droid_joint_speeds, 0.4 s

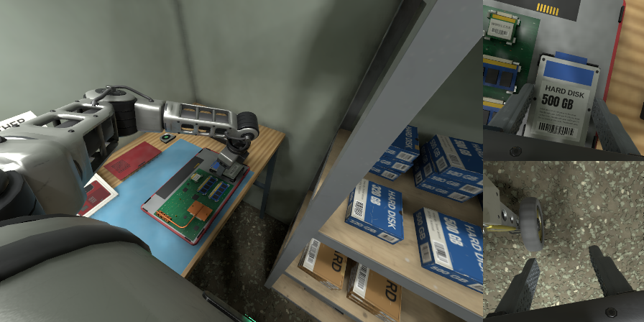R joints -39 1 10 54 -145 8 -51, -36 -281 498, 15 -5 -99, 15 -99 8, 60. L joints 72 44 -93 96 -119 93 144, 447 277 888, 2 37 -93, 100 -4 0, 69. Torso joints 476. Base. Head 28 47. Camera 111 37 1349, 60 32 -73, 47 -88 0

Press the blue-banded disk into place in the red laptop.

[0.00, -0.01, 0.01, 0.01, -0.01, 0.01, 0.00, 0.46, -0.04, -0.02, -0.01, -0.05, -0.03, -0.04, -0.01, 0.48, 0.000, 0.000, 0.000, 0.000, 0.00, 0.00]
